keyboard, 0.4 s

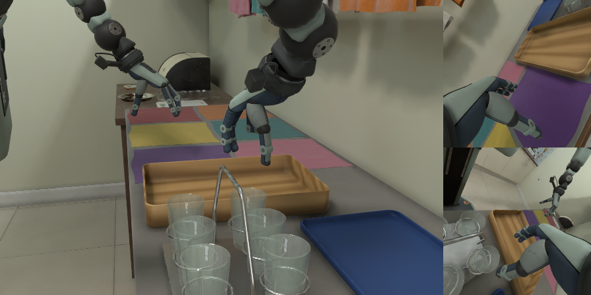R 38 190 598, 1 100 0, -60 1 80, 66, tips 13 0 105, 20 78 105, 6 78 105, -8 33 55. L -157 211 971, 0 100 0, -100 0 6, 81, tips 13 10 103, 18 -89 104, 3 -89 105, -11 -90 102. Base. Camera 342, 0 29 96, 100 0 0

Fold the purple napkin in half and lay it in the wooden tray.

R> a1 r1 w38 e3 L> a6 f4 e15
